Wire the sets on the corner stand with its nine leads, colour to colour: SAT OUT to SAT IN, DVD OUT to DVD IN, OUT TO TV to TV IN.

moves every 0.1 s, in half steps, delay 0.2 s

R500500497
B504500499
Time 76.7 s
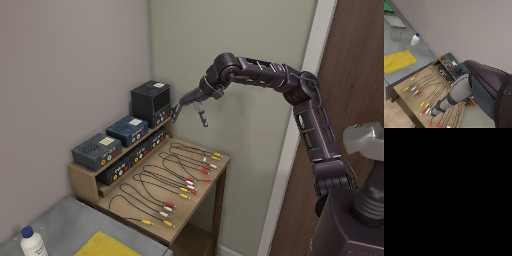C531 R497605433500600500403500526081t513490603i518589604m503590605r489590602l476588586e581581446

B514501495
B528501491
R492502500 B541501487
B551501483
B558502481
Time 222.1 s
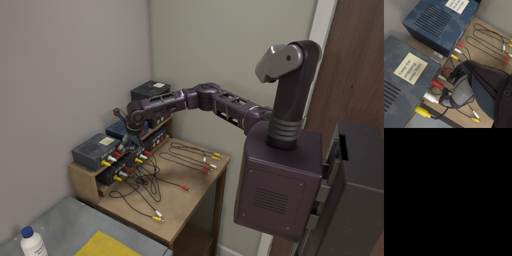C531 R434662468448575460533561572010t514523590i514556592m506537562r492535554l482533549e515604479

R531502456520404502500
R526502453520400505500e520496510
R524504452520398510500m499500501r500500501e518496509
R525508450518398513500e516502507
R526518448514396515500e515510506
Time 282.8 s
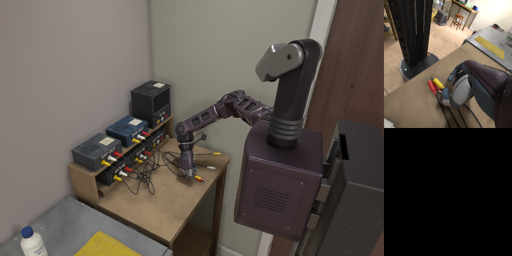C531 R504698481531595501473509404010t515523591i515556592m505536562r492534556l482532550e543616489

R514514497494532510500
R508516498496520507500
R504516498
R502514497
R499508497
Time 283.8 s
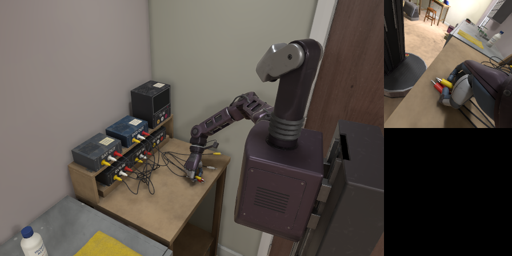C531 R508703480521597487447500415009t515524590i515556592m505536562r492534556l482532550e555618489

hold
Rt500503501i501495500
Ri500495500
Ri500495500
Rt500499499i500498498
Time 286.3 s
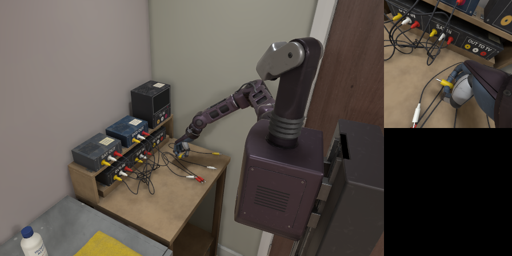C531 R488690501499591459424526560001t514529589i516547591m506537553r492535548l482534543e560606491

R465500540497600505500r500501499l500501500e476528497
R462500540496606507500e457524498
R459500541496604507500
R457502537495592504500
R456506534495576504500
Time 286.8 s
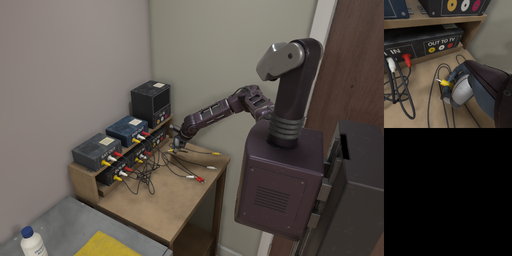C531 R478690511464589472494528596001t514529589i516547591m506537553r492536547l482535543e555611490

R456510527498556503500
R462512521499538502500
R468512514500522500500
R478508510500512500500
R488504504501506498500
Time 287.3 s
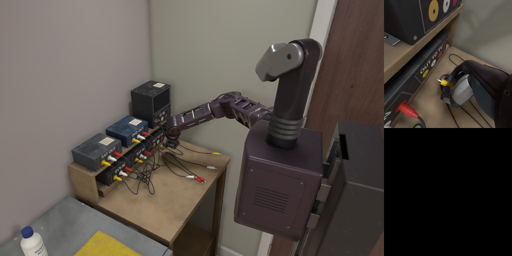C531 R467693520451587492543531585001t514529589i516547591m506537553r492536547l482535543e538617487

R497500501
hold
R501498498502500501500
hold
hold
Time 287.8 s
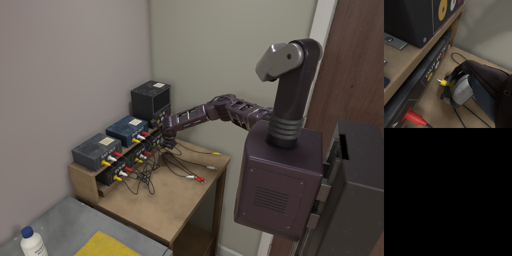C531 R465694521452588494546531583001t514529589i516547591m506537553r492536547l482535543e533618485

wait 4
R503496499
hold
hold
hold
R497500498500504500500
R492502498500508500500
R488504500500510500500
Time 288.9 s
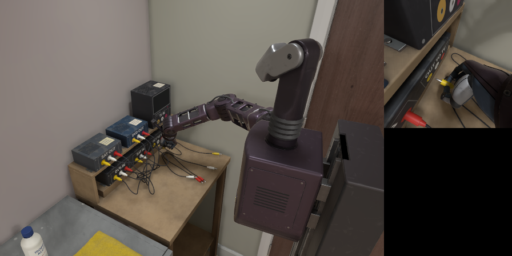C531 R465694521452587495546531583001t514529589i516547591m506537553r492536547l482535543e534618486

R487504502500510500500
R490502501
R492500502500504500500
R495498501
R496498500
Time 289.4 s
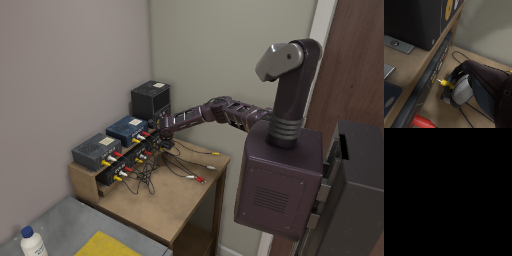C531 R462695522451587498552531580001t514529589i516547591m506537553r492536547l482535543e529620484

R498498499
hold
hold
hold
hold
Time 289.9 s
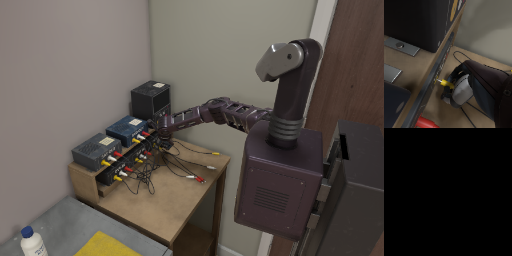C531 R461695523451587498553531579001t514529589i516547591m506537553r492536547l482535543e528620483

R500496500502500504500
R498496499505502508500
R498494499507504509500
R498494499507504509500e507492504
R498494499506502510500
R497494498506502510500
R497494498
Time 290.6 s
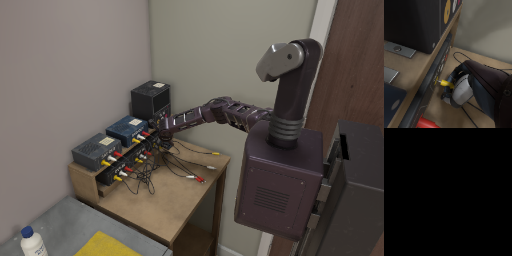C531 R461694523447585503553531579001t514529589i516547591m506537553r492536547l482535543e529620484

hold
Ri502487492
hold
hold
R496496500t503518489i503482487
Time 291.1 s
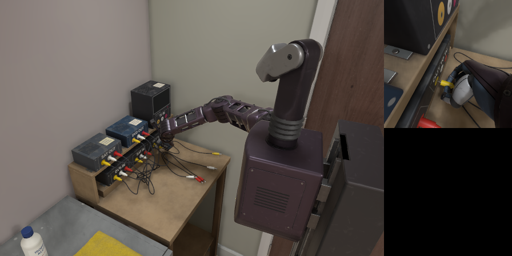C531 R461694523443582505552531579001t514529589i516547591m506537553r492536547l482535543e531620484

R491496499500502500500t504522486i504478483
R487494502500504500500
R485494502501506498500t505523485
R483496501500508500500
R483496501502508501500i505478483
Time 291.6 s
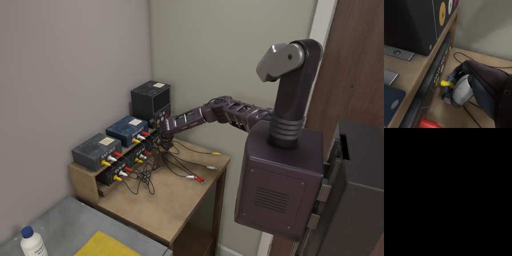C531 R460694523444582506554531578000t513530589i516546591m506537553r492536547l482535543e529620484

R483496501502508504500
R481496500
R483496501502502501500
hold
hold
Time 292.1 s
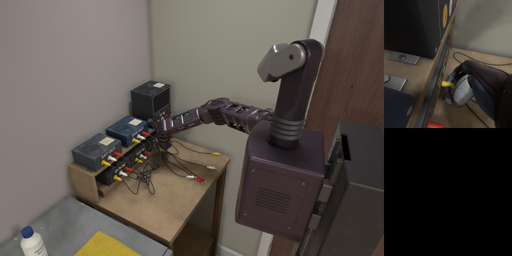C531 R459694524444582510559531575000t511530589i516547591m506537553r492536547l482535543e526621482

hold
R484496500
R482494499
R482494499501500503500
R481494500
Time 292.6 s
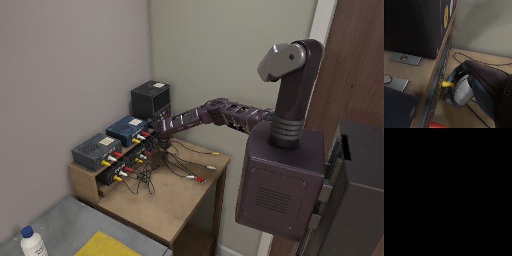C531 R459693524444582511559530575000t510531589i516547591m506537553r492536547l482535543e526621482

R481496500t508522485i506477481
R485494498501498503500
hold
hold
R482496499
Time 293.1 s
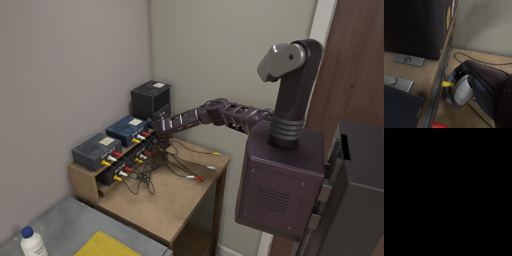C531 R458693525443581512559531574000t510531589i515547591m506537553r492536547l482535543e525621482

R479494499
R478494501
R481496500
R495496497
R506498494
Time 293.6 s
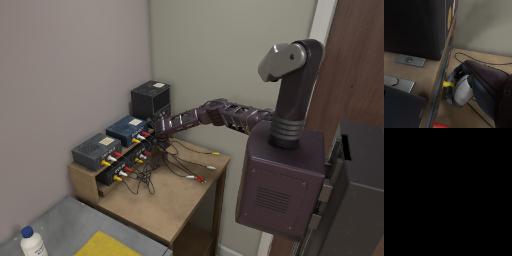C531 R457693525443581512559531574000t509531588i515547591m506537553r492536547l482535543e525622481

R507498492
hold
hold
R500496496i505477482
R498496496t506515498i503484496m500500502r500499501l500500501
Rt502492513i498509512m500500505r500498505l501498504
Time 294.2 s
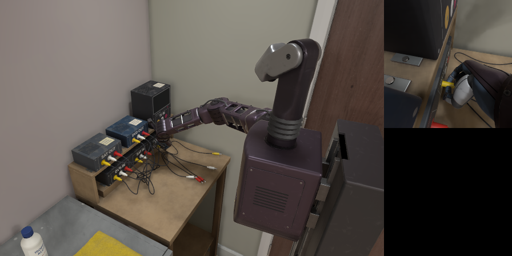C531 R458693525442581511559531575000t511530589i516547591m506537553r492536547l482535543e527621482

Rt501473515i497528513m500501506
R497504498t500469510i497535507m500499507l501498505
R501502498t501475503i500526501m500500504r500500502
R504494498500496500500t502480499i500510499r500500502l500500503
R508488495500490500500t506485498m499500502r500500502
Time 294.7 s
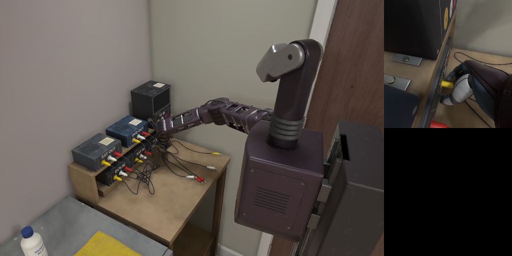C531 R458693525442581511558531575031t509511604i512572606m506537559r492534552l482533547e527621482

R520480493502482501500t505490498r500500502l500500501
R537476489501476498500t502500500i500499500r500500502
R555474486499474497500t500505501e570468528
R569478485500476496500t499506501
R586488488502486489500t499504501
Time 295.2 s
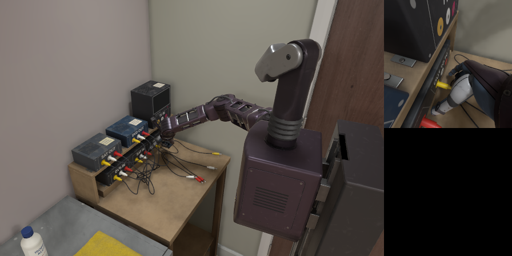C531 R462690523442581505549531581056t514490603i512582605m505537562r492534555l482533550e535618486

R596498492500498484500
R600506497500508481500t500501500
R599510501501514479500
R600512504499518478500
R600512504500518477500
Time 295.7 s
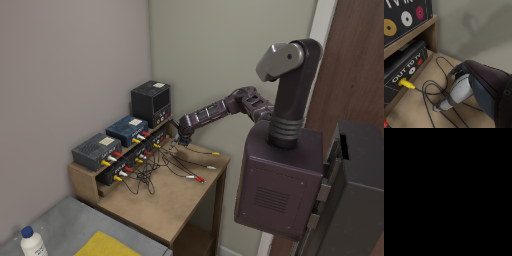C531 R484688521450587500545526585050t513496605i512581605m505537562r492534555l482533550e554612490

R600512504500518477500
R598512503500518477500
R590512502502516478500
R576510501503514479500
R556508501503510483500
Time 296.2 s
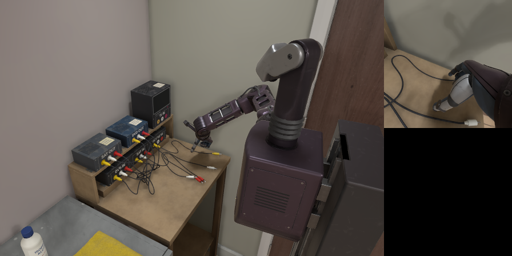C531 R511692523469595507562515577049t513497604i512581605m505537562r492534555l482533550e565610490

R534504502502506489500
R514502499
R504500498499502497500
hold
hold
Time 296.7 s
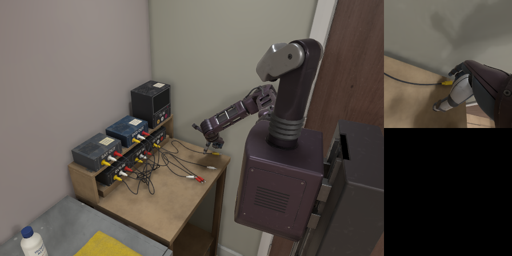C531 R524694523481598511569506572049t513497604i512581605m505537562r492534555l482533550e569610489

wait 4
R498500499
hold
hold
hold
R501508498
R502520497e487502502
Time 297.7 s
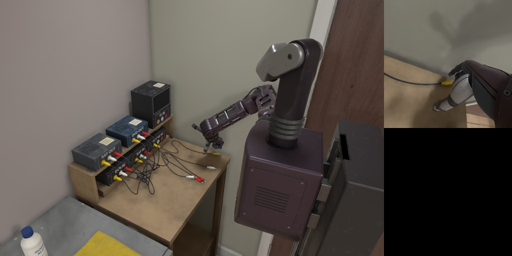C531 R524694523482598510570506572049t513497604i512581605m505537562r492534555l482533550e569610490

R504528498502500501500
R501530498
R502526497
R500516493
R498508487
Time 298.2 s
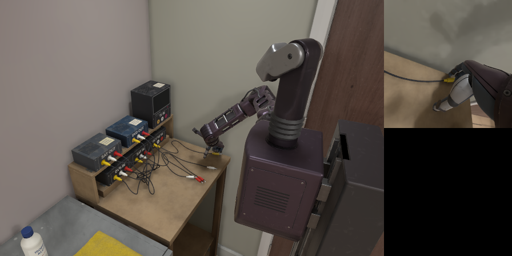C531 R525700523481598511570505572049t513497604i512581605m505537562r492534555l482533550e566611490

R493502480
R490498473
R488498470
R488498470
R490494471
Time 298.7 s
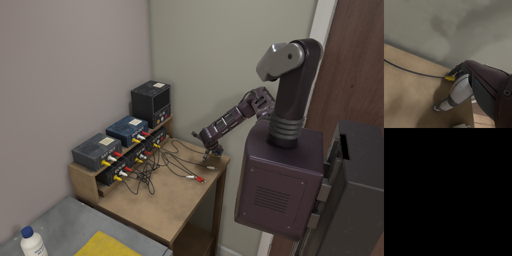C531 R524702519481598511570505572049t513497604i512581605m505537562r492534555l482533550e564612490

R493482480
R496468491
R499464497
R501468498
R502480501
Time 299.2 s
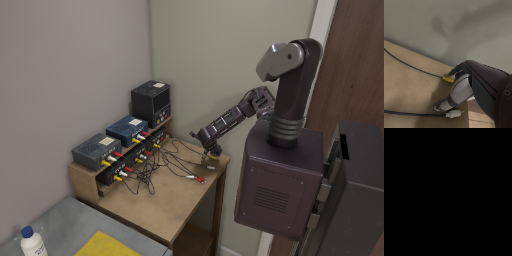C531 R522697514481598511570505572049t513497604i512581605m505537562r492534555l482533550e565612490

R498492499
hold
hold
hold
R498498499496488502500t500502499i500498498
R496496500492476505500t500508495i500489489
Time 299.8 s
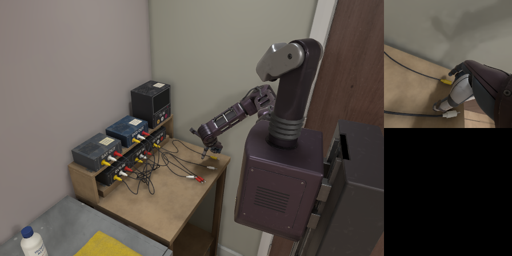C531 R522694514481598511570505572050t513497604i512581605m505537562r492534555l482533550e567610490

R490492501485458510500t500512488i500489487
R483490501477440512500t500510487i501491489
R475490495472422511500t500509491i501491496
R467490485469410509500t500509496i501490499
R456488472471402506500t501512499i501490500
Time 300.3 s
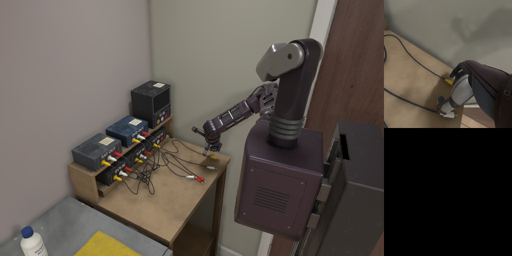C531 R519693514475597494546517587031t513509594i513568592m505537562r492534555l482533550e574607489

R447490459475398504500t501507499i501495498m501500499r500500499l500500499
R448492450481396500500t500499500i500496500m501500500r499500500l500499500
R453496451489396498500t500502500i500497499r499500500l500500501
R465498458494396499500t500507498i502488496m500500499r500500499l500500499
R477498468498394499500t500501500i500500501m499500500r501500500l500501500e457506509
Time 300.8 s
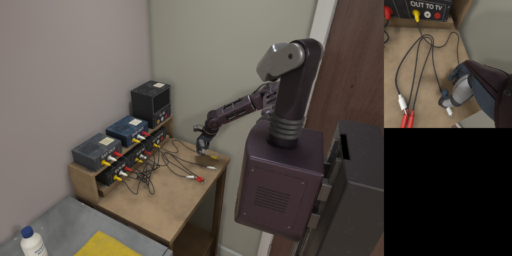C531 R509691506495590456466540585014t514520590i514557591m505537562r492534555l482533550e575606489

R488498477500394500500t501504499i501498500
R494498483500394500500t501499501i499506502m500500501r500500501l500500501
R507502488499394502500
R515500495498396503500t500499501i499503501
R527502502496398507500
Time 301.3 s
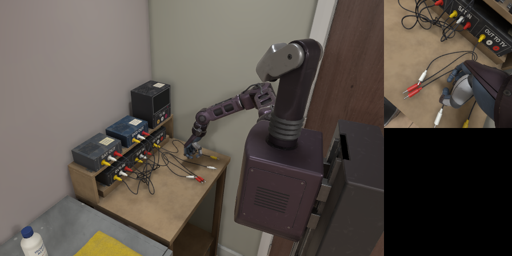C531 R505690499534588468412542523007t514524590i515552591m505537562r492534555l482533550e565608490

R535504507493398512500
R542508508488396516500
R541508506483400518500e484510500
R537510501481406517500e479510499
R530512497480416514500
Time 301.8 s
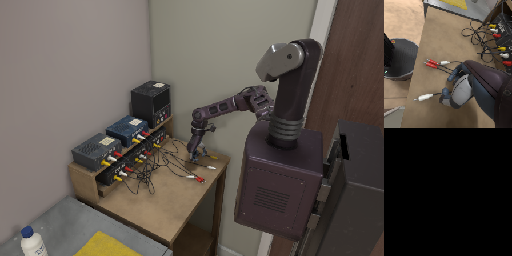C531 R512692501541591501427533441010t515523591i515556592m505537562r492534555l482533550e561611490

R520514491483434509500
R513514489488456504500
R507512492495476501500
R502508497497490501500
hold
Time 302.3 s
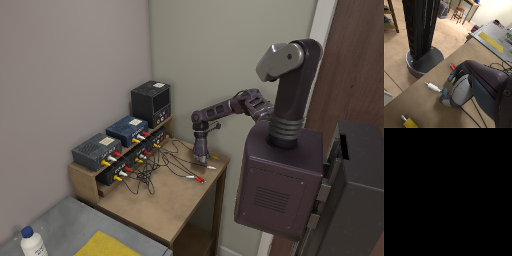C531 R518695500527596508477515404010t515523591i515556592m505537562r492534555l482533550e556615490

R499500497
hold
hold
hold
R512514500492502502500
R524530503484504504500
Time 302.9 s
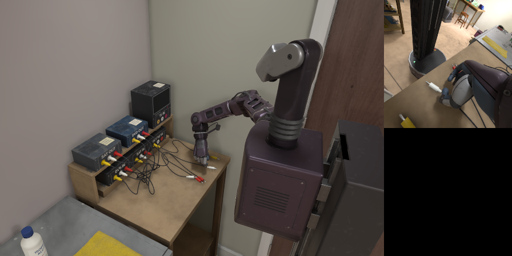C531 R519696500526596508481514403010t515523591i515556592m505537562r492534555l482533550e555616490

R527538502482506503500
R521536501485504502500e473528491
R510528499492502502500e471520494
R503518499
R501508498
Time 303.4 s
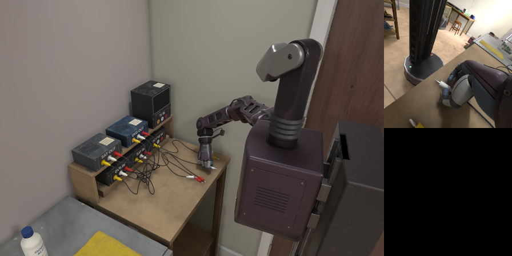C531 R524704500524597495478501403010t515523591i515556592m505537562r492534555l482533550e552621488

hold
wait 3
Rt500505500i500495500
hold
Ri501495500
Ri501495500
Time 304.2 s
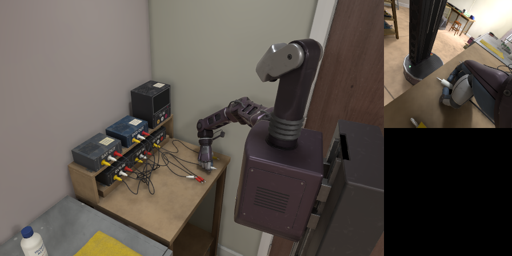C531 R524706500524597495478500403006t514526590i515553592m505537562r492534555l482533550e550623488

Ri501495500
R499500497t500499499i500498499
Rt501505497i501494496m500500498r500500498l501500498
Rt502510494i502490493m500500497
R499498497t502511494r500500497
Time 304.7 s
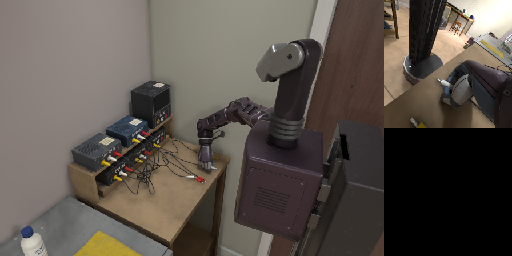C531 R524706500524597495478501403003t514527590i515548592m505537562r492534555l482533550e550623488

R499494497t501509497i501492497m500500497l501500498
R499488497t500505499i499496499r500500498
R499480497500504500500m500500497r500500498l500500498
R491472495504514498500i500495497r500500498l500500498
R477462491510530494500t501505498m500500497r500500498l500500498
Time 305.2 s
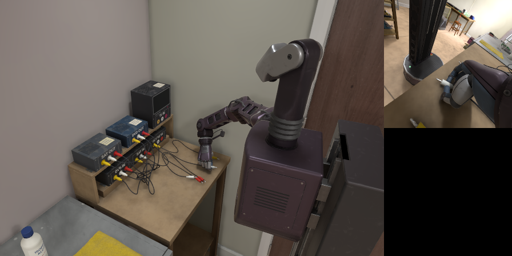C531 R524705500524597495477501403001t514529590i516548592m505537558r492533552l483533547e550622488

R460458485515550490500
R444456481518572485500m500500498r500501498l500500498
R432462478516588481500i501494497m500501498l500501498
R425468477513600482500t501507497i501493496e516472505
R424476483506606485500t502508496i502492495r500501499e507476504
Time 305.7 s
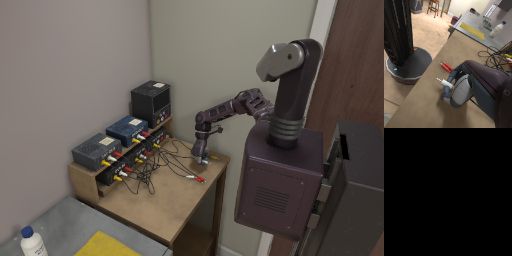C531 R514695498530595495440515421001t514529590i515548591m505537554r492534549l482533544e558614490

R431482494502608489500t502510496i502490495l500501499
R443490510497608493500t502511495i502489494
R452494525495608497500t502512494i502488493r499501499
R460498539494608499500
R467498552495608501500
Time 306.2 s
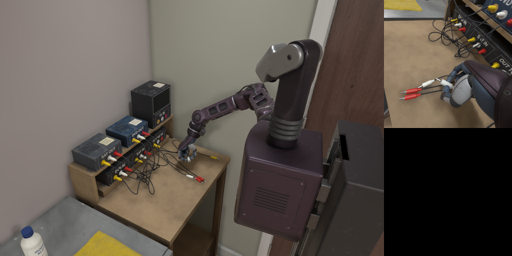C531 R497690496524592469403526502001t515529590i517547591m505538553r492535548l482535543e561609491

R475500562493610500500e489490503
R480500569491610499500e483492501
R479500571489608498500e474498501
R477502563488608500500
R471500553488606500500
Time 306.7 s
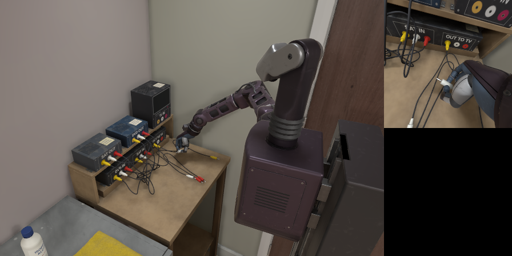C531 R488690511486589457446530579001t515529589i515547591m505538553r491536547l482535543e560607491

R465500540489602503500
R458502528491590504500
R453506523493574503500
R454510522496556502500
R459512518499538502500
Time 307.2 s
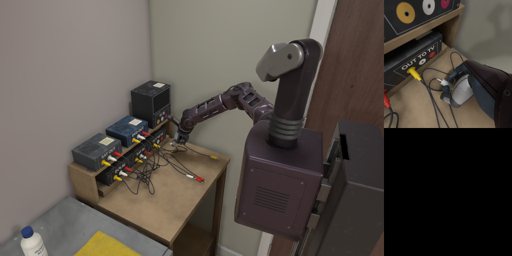C531 R478690523453584475522539589001t515529589i515547591m505538553r491536547l482535543e548608490

R468512514500522500500
R478508510500512500500t501510496i502490494e459508487
R488504504500506500500t500505498i501494497m500500499e475504492
Rt501504498i501495497
Rt501504498
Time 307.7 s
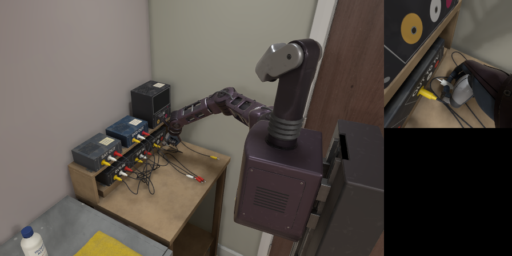C531 R469694528447584486544541580001t515529590i516547591m505538553r491536547l482535543e534613487

Rt501505498
hold
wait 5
R504496498
hold
hold
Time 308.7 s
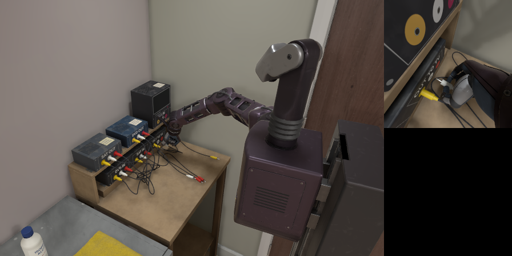C531 R468694528447584487544541580002t515528590i516547591m505538552r491536547l482535543e533613486

hold
R495500501501500498500
R489502503499502497500
R486502503
R487502502499500497500
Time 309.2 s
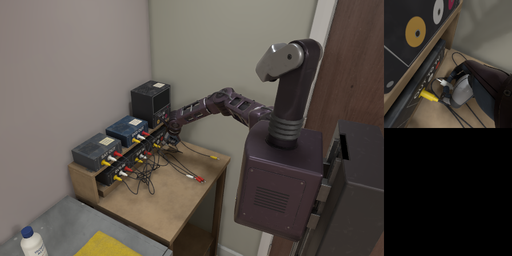C531 R468694529447584487544540580002t515528590i516547591m505538552r491536547l482535543e532613486

R490500501
R493498503
hold
hold
hold
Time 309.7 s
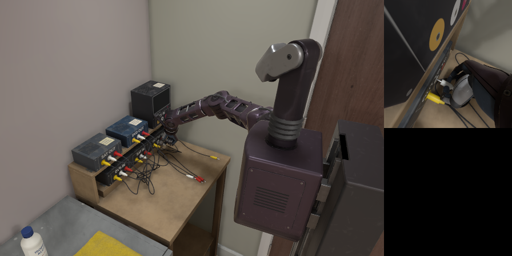C531 R465694530449585486545540580002t515528590i516547591m505538552r491536547l482535543e528615484

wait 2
R499496497502504504500
R499496497505506508500
R498496499506508510500
R498494499507508511500
R498494499507508511500t502506498
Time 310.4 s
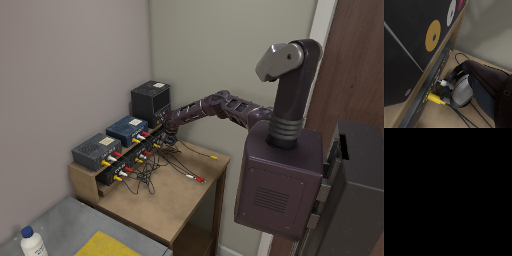C531 R465694530446583490546540579002t515528590i516547591m505538552r491536547l482535543e528615485

R499496497506506510500t502507497i501493496m500500501
R498498496503504507500t501507498i501493497
R499498497t501508497i501492496
Rt501509496i501491495
Rt501511495i501489494
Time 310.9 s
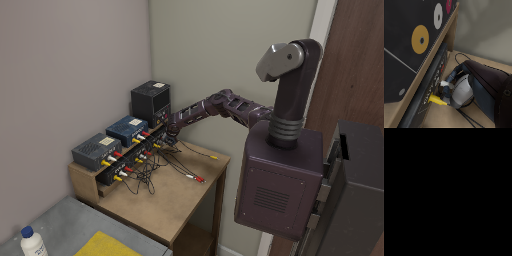C531 R465693530439579496547541578001t515528590i516547591m505538553r491536547l482535543e531614486

Rt501509496i502490495
R498498499t501510495i501489494
R493496496498502499500t502515492i498485490
R490496497499504497500t503518490i499483487
R488496500499506497500t504520488i503480485
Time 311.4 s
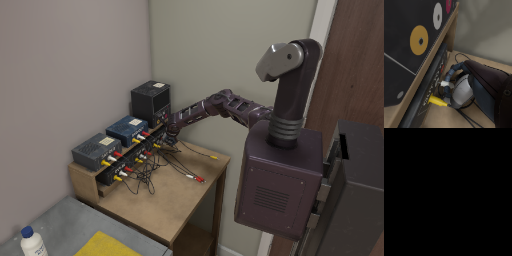C531 R465693531439579496548541578001t513529590i518547592m505538553r491536547l482535543e531614486

R487498502501506498500t505521486i504479483
R486498501500508500500t506523484i505477481
R486498501500508500500
R486496501502508501500
R484498500
